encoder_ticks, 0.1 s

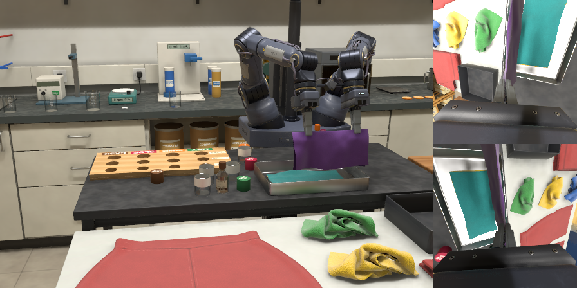R joints 0 48 20 59 -43 64 -66, 678 -167 187, 34 0 -94, 94 -1 34, 2. L joints -23 61 6 44 -34 69 -58, 678 -8 187, 34 0 -94, -94 1 -34, 2. Torso joints 535. Base. Camera 2007 -649 550, -95 14 -28, 14 99 -1
2048,2593,2281,2715,1560,2780,1301,2,1783,2737,2115,2544,1665,2830,1388,2,535,0,0,2048

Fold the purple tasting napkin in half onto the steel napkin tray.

2073,2601,2280,2700,1563,2769,1272,0,1766,2789,2114,2469,1666,2853,1387,0,535,0,0,2048
